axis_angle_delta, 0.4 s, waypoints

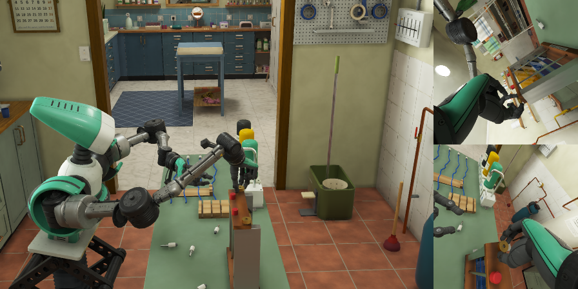R 637 -66 276, -1 0 -100, 50 87 0, 24, tips 15 25 124, 24 64 126, 6 65 125, -10 40 66, -22 39 59. L 519 -12 272, 98 -17 -9, 17 98 -1, 15, tips 14 -26 124, 15 -69 125, 6 -43 74, -10 -40 66, -21 -39 60. Base. Camera 629 -1471 984, -5 93 -37, 100 5 -1

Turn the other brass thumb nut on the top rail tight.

right position: 0.0 0.0 0.0; rotation: 0.00 0.00 -1.00 13.4; gripper: 0.6; thumb: 0.2 2.0 -0.6; index: -0.2 -1.2 -0.4; middle: -0.1 -0.9 -0.3; ring: 0.0 0.0 -0.3; little: 0.1 0.0 -0.2
left position: 0.0 0.0 0.0; rotation: 0.30 0.73 0.61 0.3; gripper: 1.5; thumb: 0.0 -0.1 0.0; index: 0.0 0.0 0.0; middle: 0.0 0.0 0.0; ring: 0.0 -0.1 0.0; little: 0.0 0.0 0.0
base: 0.0 -0.1 0.0
